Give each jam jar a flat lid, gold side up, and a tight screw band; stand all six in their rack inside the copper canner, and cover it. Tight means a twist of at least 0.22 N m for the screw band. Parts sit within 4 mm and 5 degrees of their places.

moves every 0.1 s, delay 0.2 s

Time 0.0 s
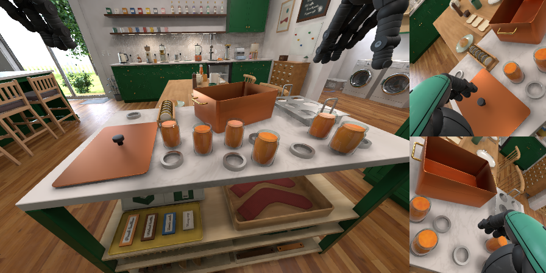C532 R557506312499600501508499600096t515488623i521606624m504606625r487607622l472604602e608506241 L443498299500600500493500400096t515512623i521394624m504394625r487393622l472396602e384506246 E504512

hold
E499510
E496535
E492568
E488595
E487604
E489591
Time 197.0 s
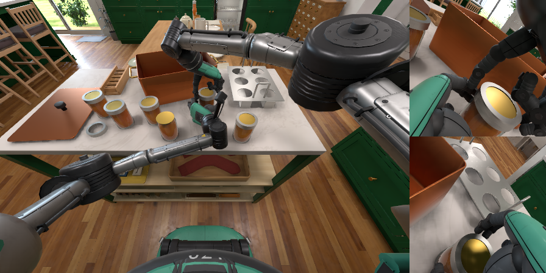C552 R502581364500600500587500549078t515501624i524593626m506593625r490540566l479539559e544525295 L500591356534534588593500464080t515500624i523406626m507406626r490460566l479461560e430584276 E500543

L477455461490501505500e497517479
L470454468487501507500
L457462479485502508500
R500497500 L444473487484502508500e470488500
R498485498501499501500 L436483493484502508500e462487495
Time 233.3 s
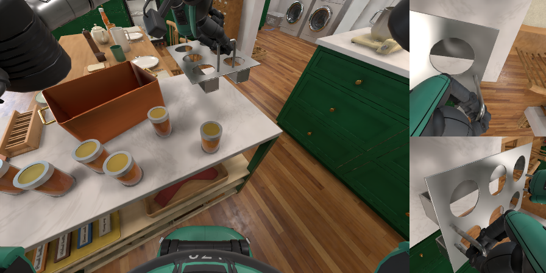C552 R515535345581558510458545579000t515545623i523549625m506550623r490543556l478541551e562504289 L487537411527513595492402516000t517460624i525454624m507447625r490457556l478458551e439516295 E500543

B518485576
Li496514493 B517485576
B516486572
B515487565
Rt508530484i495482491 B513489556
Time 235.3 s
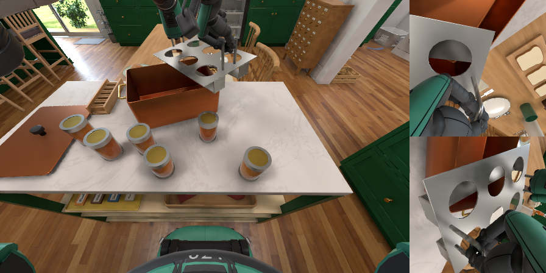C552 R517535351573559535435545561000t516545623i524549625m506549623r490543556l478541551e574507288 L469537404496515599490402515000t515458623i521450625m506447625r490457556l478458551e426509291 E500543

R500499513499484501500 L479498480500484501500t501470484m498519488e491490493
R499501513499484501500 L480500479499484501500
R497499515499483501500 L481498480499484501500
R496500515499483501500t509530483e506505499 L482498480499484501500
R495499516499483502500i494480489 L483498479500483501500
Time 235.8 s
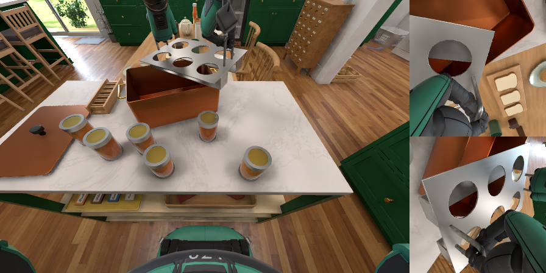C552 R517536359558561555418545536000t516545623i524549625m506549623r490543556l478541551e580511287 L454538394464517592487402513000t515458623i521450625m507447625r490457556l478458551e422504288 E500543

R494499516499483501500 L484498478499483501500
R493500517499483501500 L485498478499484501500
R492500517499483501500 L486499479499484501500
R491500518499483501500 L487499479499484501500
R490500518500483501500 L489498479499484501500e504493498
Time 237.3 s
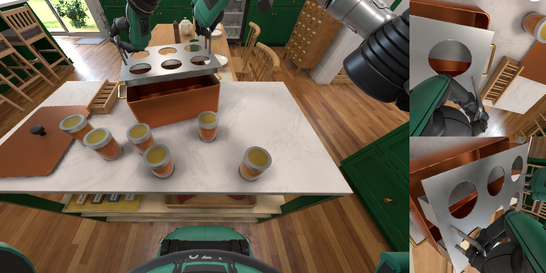C552 R502538387497565576417541461000t516545623i523549625m506549623r490543556l478541551e561520294 L433537364407517534484401504000t515458623i521450625m507447625r490457556l478458551e425500287 E500543

L502499499500500500500
hold
L502499499i499513494m498520487
R498500498t511529483 L502500499
R498505499499500500500 L500505501t500470484i498509496
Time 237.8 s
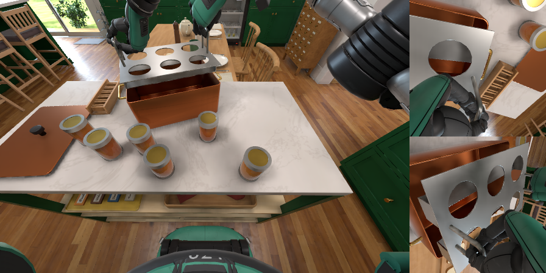C552 R501538388495566575418541459000t516545623i523549625m506549623r490543556l478541551e558520294 L432537364407517532484401504000t516458623i523451625m506447625r490457556l478458551e425500287 E500543

R498512500499501500500 L500512503498502500500i498498501m498519488e502503502
R497519500499501500500 L500519503
R498523500i494478488 L501523502498503500500i498505498
R498526499e508511501 L501527500i497511495
R498528498t511529484 L502529499
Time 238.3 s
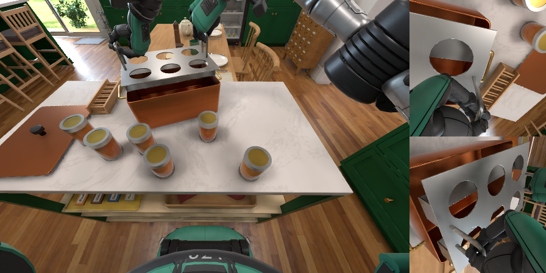C552 R501546388496567574418540460000t516545622i523549625m506549623r490543556l478541551e559523295 L432544365407518532483402506000t516458623i524450626m506448625r490457556l478458551e425503288 E500543

R498529497t511528484 L502529499t499470484i497508496
R498530498i494477487 L502530499i498506497
R498530499 L502531499
R498530498 L502530499i498508497e502510505
R498528498 L502530499e502509504
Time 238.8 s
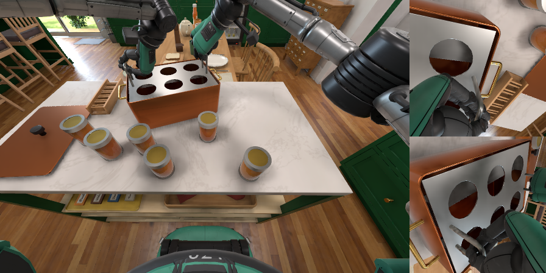C552 R501560388496567574418540460000t516545623i523550625m506549623r490543556l478541551e563531295 L432558365407518532483402506000t516458623i524451625m506448625r490457556l478458551e424510291 E500543

R499527498 L503528499
R498525498 L503526499
R498520498 L502522499
R497516498 L501520499i499504499
R497512499 L501513500
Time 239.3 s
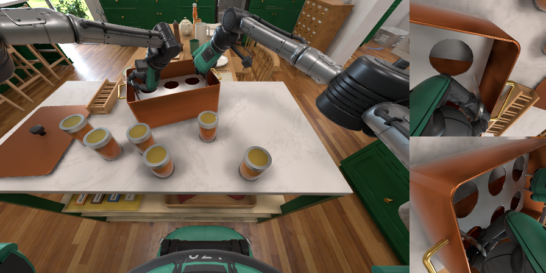C552 R501575388496567574418540460000t516545623i523549625m506549623r490543556l478541551e565538295 L432574365407517532484402506000t516459623i524452625m506448625r490457556l478458551e425515293 E500543

R498511499 L501509499
Rt513530483i494479488 Lt500467483i499502499m499517489
hold
hold
R498505500t510524488i495484491m499492495 Lt500474488m499511493
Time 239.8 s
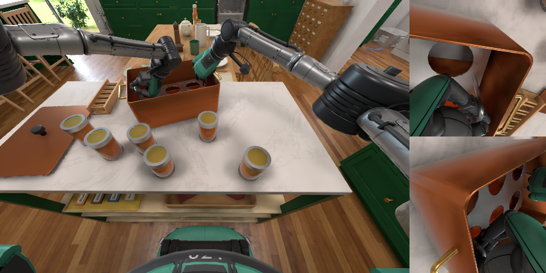C552 R501577389498567575418542460000t515544623i523548625m506548623r490543556l478541551e565539295 L432577365407517533484401506000t515462624i523454624m505450624r490457556l478458551e425517294 E500543

R498504500t504508497i498494497m500497498 L501501501t500491497i500501500m500504498
R497502500t500499500i500501500m501501500e501498500 Lt500501500i501500500m499499500
R497501500t501499500i500502500 Lt499501500i500499500m498498500
R497499500t500499500i500502500m500502500 Lt499501499i500498500m499499499
R498499499t500499500i500502500m500503500 Lt499501499i500497500m500498499
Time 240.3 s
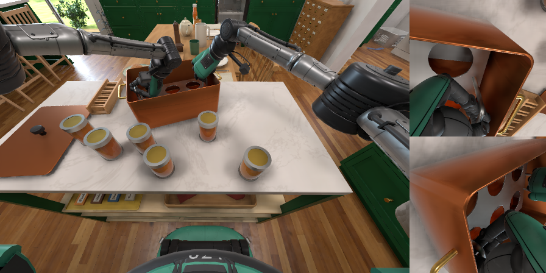C552 R500578388498567574418541460000t515542623i524549625m505549623r490543556l478541551e565538295 L432577365407517533484402506000t516464625i524453625m506448625r490457556l478458551e425517293 E500543

R498498498t499495500i501506500m500507501r500499501l500499501 Lt499505500i500493501m500495500r500501501l500501501
Rt499488500i500510500m501512501r500499502l501498503 Lt499510500i500483500m499489500r500501502l500500503
Rt498486500i500511501m501511502r500498506l500498505 Lt500507500i500482500m499488500r500502506l500501504
Rt498487500r500499504 Lt500502500i500483499m499489500r500501504l501503504
Rt498489500i500504500l500500502 Li500489499m500495501l501502504
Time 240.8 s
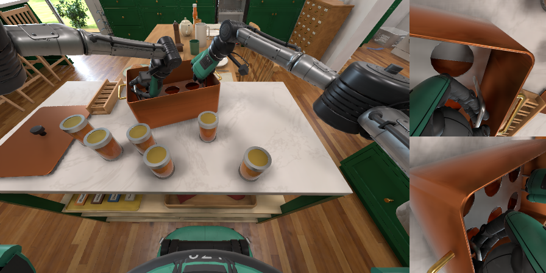C552 R499577388496567574418541459013t516533623i524560625m506561624r490541559l479539554e565538295 L432577365407518533483402506020t515472624i523438625m506437624r490459559l478459554e425517293 E500543

R504500502t499490500m500501500r500498503l501500502 Li500494500m501501501r500502503l501501504
Rt499491501i500501500r500498503 L500500500m501504501
Rr500499503 L499500501t500499500i500501501r500501503
Rt499490502l500500502 Li500503501l500500501
Rt500491502r500501501 Li500505501
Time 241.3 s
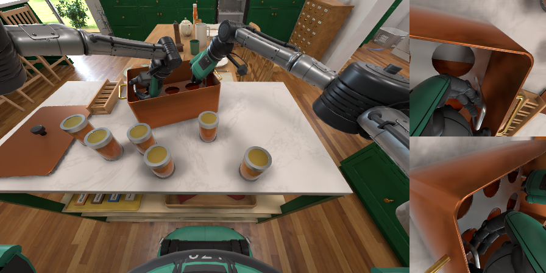C552 R498577387496567574418541460020t515529623i524564625m506564625r490539564l479539557e565539295 L432578365407518533483402506025t515471624i523428624m507435625r490461564l479461559e425517293 E500543

Rr500501501l500500502 Li501505501r500499501
Rr500501501 Li501505500r500499501
R506497499t501492501r500500501 Li501504500r500499501
R506492493 Li501503500m499501500
R505487488 Lt500496500i500506500m499506500
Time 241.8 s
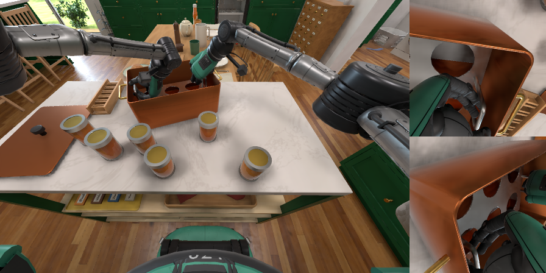C552 R498577387496567575418541460022t514527624i524564626m506564625r490540565l478539560e565538295 L432578365407518533483402506021t515471624i524434626m507436625r490460565l479461560e425517293 E500543

R504484486t502493501 Li500506500
R502481488t502497500 Lt500496500i500507499m500506499
R501479491t502499500 Lt500496500i500507499m500507499
R499478494t500504500 Lt500496500i500506499m500507499
R499478496t499508500 Lt500496500i500505500m500506499
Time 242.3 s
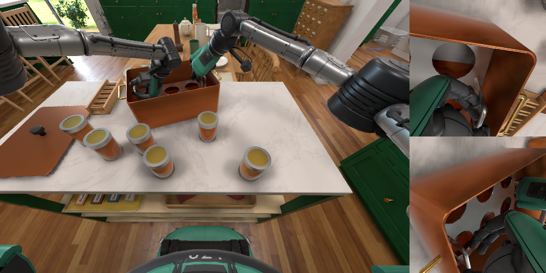C552 R499570382496566575418541460029t515521625i524564626m506564625r490540566l478539560e571535294 L432578365407518533484402506011t515467624i524441626m506440626r490460566l479461560e425517293 E500543

R499482497 Lt500501500i500505500m500506499
Rt500505499 Li500505500
R500497499 Lt500494498i500501499m499502498
Lt501486496i499504498m499505497r500500498l500499498
Lt502479493i498506497m499509495r500500497l501500497
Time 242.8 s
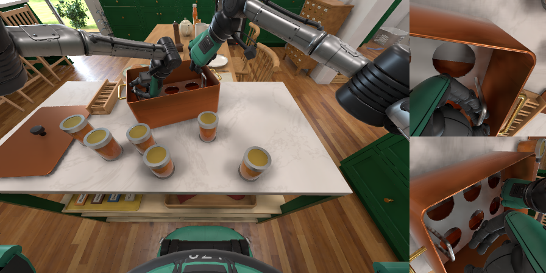C552 R499562380496567574418540459020t515529624i524564626m506564625r490540566l478539560e571533294 L432578365407518533484402506003t515466624i524448625m507447626r490460566l479461560e425517293 E500543

Lt501487496i499503499m499508496l501499497
R500500500 Lr500500497l501499497
R499501500 Lr500500497
Li500501499l500500498
Lt500488496r500500497l500500498
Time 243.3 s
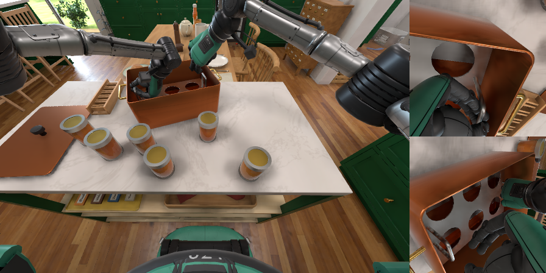C552 R499562380496567574418541460020t515529624i524564626m506564625r490540566l478539560e571533294 L432578365407518533484402506000t516462624i522450624m506446625r490460561l479460555e425517293 E500543

hold
Lm500508496r500499497l500499498
hold
L502500500
L503500500t500486495m499509496r499499499l500499498
L504500500t500484494i500502499m499510495
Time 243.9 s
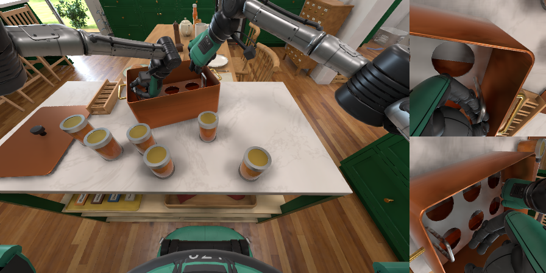C552 R499562380496567574418541459020t515529624i524564626m506564625r490540566l478539560e571533294 L432578365407518533483402506000t516462624i523450624m507446625r491459557l479459552e425517293 E500543

L503500500t500482493i499503499r499499499
Lt499484494i500502499r500498499
Lt499483493i499503499
hold
Li499502499m498510494
Lt499487495i500502499m498508496
Lt500496499i500501500m500503499
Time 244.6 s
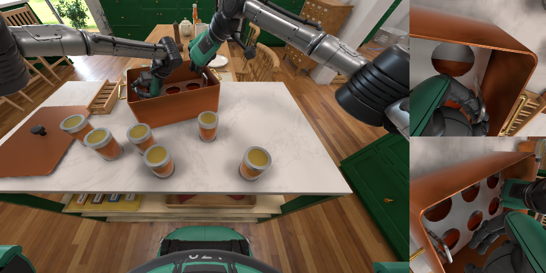C552 R499562380496567574418541460020t515529624i524564626m506564625r490540566l478539560e571533294 L433578365407518533483402506000t516462624i522450624m507447625r490457556l478458550e426517294 E500543

L501499500t500501500i500499500m501500500
Lt500501500i500498500m501499500
Lt500501500i500498500m500498500
Lt500502500i500497500m500497500
Lt500505500i501492501m500492500r500501501l500501501
Lt499507500i501488501m500492500r500501502l501503503
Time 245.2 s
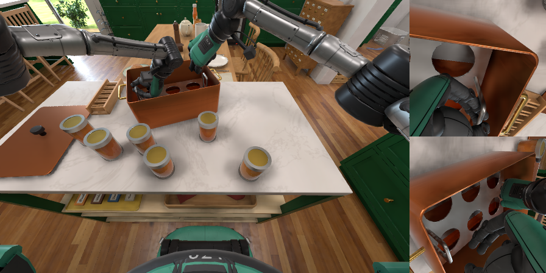C552 R499562380496567574418541460020t515529624i524564626m506564625r490540566l478539560e571533294 L433577365407518533483402506004t516465624i522448624m507444625r490457556l478458550e426517294 E500543

Lt499505500i501487501r500502506l500501504
L499499499i501489501r500501504l500501503
Li501492501m499499500r500501507l500501506
Lr500501505l501501504
L499500499i500498501r500501503l501500504
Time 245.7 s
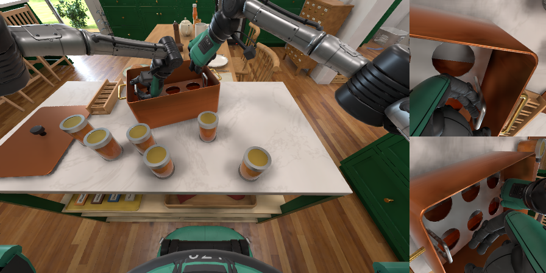C552 R499562380496567574418541460020t515529624i524564626m506564625r490540566l478539560e571533294 L433577365407518533484402506022t515471624i524432625m507436625r490459563l478461557e426517294 E500543

Li500500501r500500502
Li501501500r500500501
L507498498i501502500
L521493495i501502500
L530481493t500506500i500495500m500492500
L529466492t500512500i500489499m500487500e515483499
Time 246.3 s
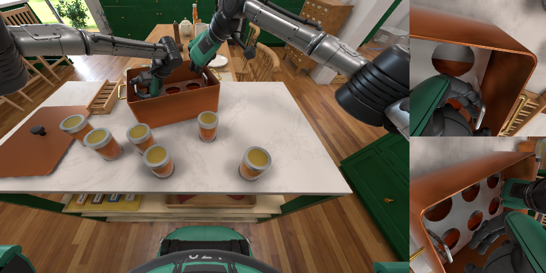C552 R499562380496567574418541459020t515529624i524564626m506564625r490540566l478539560e571533294 L436576364407518533483402506022t515471624i524433626m506436625r490460566l479461560e428517294 E500543

L517457487498497497500t500516500i499485499m500484500e505477494
L503457479495492492500t500518500i500484500m500483500
R500495492496500500500t500494500i500506500m500507500 L486458474492486486500t500518500i500484500m500483500
R501490479490501500500t500488500i500512500m500512500 L472459472490482483500t500515500i500486500m500486500
R503487467484502500500t500484500i500516500m500516500e508488498 L465465471489481480500m500491500
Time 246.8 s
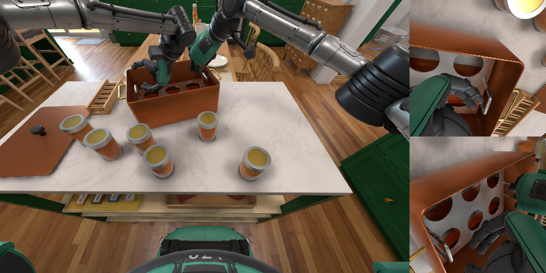C552 R499562379496568573418540459022t515528624i524566626m506565625r490540566l478539560e571532294 L442557356407529523472404510066t515493625i524412626m506412625r490460566l479461560e426507291 E500543

R504492459480503499500t500482500i500517500m500517500 L465477469489480478500e460497481
R505499455478503499500t500482500i500517500m500517500 L468489468489479476500e462496479
R505506454477503500500t500484500i500515500m500515500 L472496468489479475500e462500477
R505511454476503500500m500510500 L476499469490480474500e461508477
R505516454476503500500 L479501470491481473500e460515476
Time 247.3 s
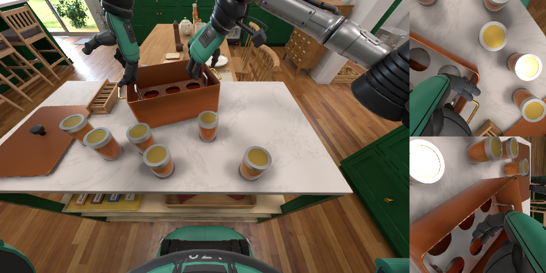C552 R501560358499588547416524452075t515502624i524592626m506592625r490540566l478539560e576529292 L427548338425564484434426511084t515502624i524403625m506403625r490460566l479461560e406505281 E500543

R505517455477503499500 L482501471492481473500
R505519455478503499500 L484505472493482472500
R505518459480503500500 L486515474493483471500
R504516466483503500500 L488530476494483471500
R503511478488502500500 L490541477495485473500
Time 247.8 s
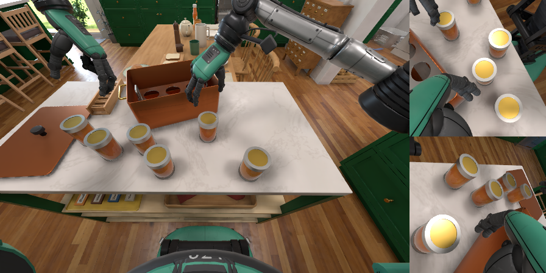C552 R503569336500599514413507450084t515497624i524596626m506596625r490540566l478539560e583536290 L420550324467585459408462496084t515502624i524403625m506403625r490460566l479461560e386515267 E500543

R501506490 L492545477496488476500
R500501497 L496541479497491483500
L500534482498495491500
L502522487
L502510494
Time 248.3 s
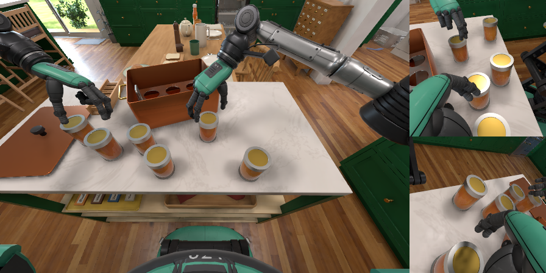C552 R503573328500600500412500452084t515497624i524596626m506596625r490540566l478539560e585539289 L419572312512586450403499476084t515502624i524403625m506403625r490460566l479461560e375529252 E500543

hold
L500500500
hold
hold
R499506502 L498510501
R498513504500499500500 L497520503500499500500t500497500i500503500m500503500
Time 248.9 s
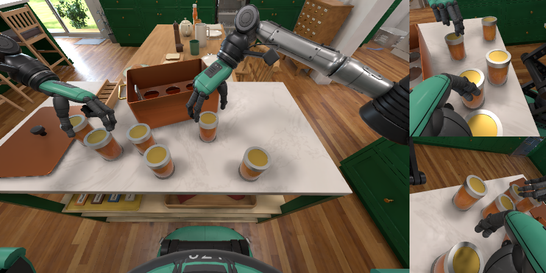C552 R503573328500600500412500452084t515497624i524596626m506596625r490540566l478539560e585539289 L419575310512586450403500476084t515502624i524403625m506403625r490460566l479461560e374530250 E500543

R497518504 L498524503t500495500i500505500m500505500
R498518502t500504500i500499500m500497500 L499520501i500505500
R499516500t500506500i500496500m500495500 L500512500t500495500i500505500m500505500
R500512500500500500500t500506500m500495500e500502500 L500504499500500500500t500495500i500505500m500505500
R500507500t500505500i500497500m500495500 Li500505500m500505500
